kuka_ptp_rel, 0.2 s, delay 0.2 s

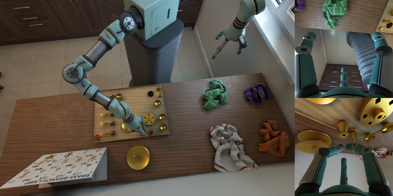R joints 41 84 -67 104 -119 40 136, 466 -484 108, 52 13 -85, 40 84 37, 29, tips 0 -8 147, 12 7 145, -39 22 147. L joints 110 29 -89 99 -112 121 -60, 471 112 396, 0 0 -100, 0 -100 0, 142, tips 0 82 147, 71 -41 147, -71 -41 147. Torso joints 466. Base. Camera 623 -553 1010, -31 25 -92, 66 75 -2

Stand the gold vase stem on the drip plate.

R: GRIP(42.1)
R: SET_index({index_x 4.2, index_y 1.9, index_z 0.4})
